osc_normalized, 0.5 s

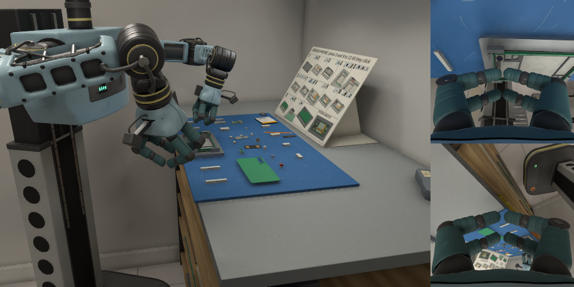R 418 -320 139, 7 33 -94, -98 19 0, 4, tips 19 -10 109, 19 10 109, -19 9 109, -19 -10 109. L 319 177 56, -31 -15 -94, 44 -90 0, 1, tips 19 9 108, 19 -9 108, -19 -9 109, -19 9 109. Base. Camera 651 -918 401, -23 91 -33, 97 24 -1

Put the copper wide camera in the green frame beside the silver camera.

[0.000, 0.000, 0.000, 0.000, 0.000, 0.000, 0.93, 0.000, 0.000, 0.000, 0.000, 0.000, 0.000, 0.000, 0.000, 0.000, 0.000, 0.000, 0.000, 0.594, 0.049, 0.013, -0.002, -0.003, 0.130, 0.85, 0.000, 0.001, 0.003, 0.000, -0.007, 0.002, 0.000, 0.000, 0.000, 0.000, 0.007, 0.000, 0.000, 0.000, 0.000]
